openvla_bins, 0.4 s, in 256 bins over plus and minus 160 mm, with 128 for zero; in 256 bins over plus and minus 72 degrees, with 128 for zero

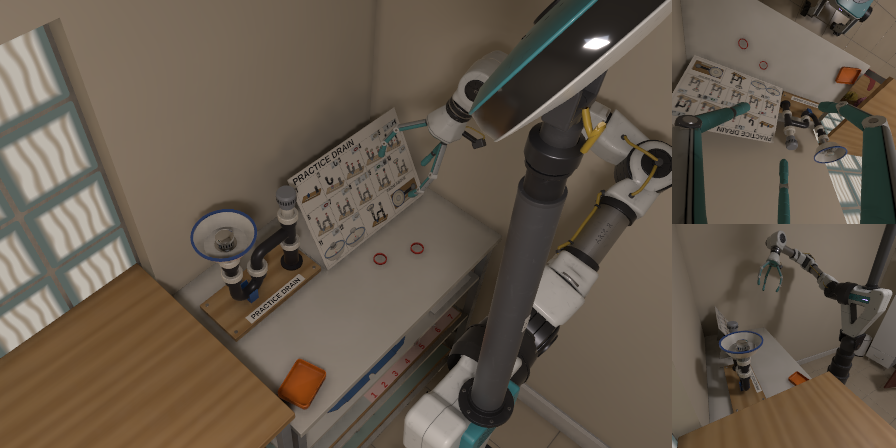R 162 -125 1493, -43 52 74, -71 31 -63, 118, tips 0 -65 200, 57 33 200, -57 33 200. Base. Camera 1522, 0 -64 -77

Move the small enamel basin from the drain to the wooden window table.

113 104 156 132 117 146 122 128 140 128 118 122 128 138 122 128 128 128 128
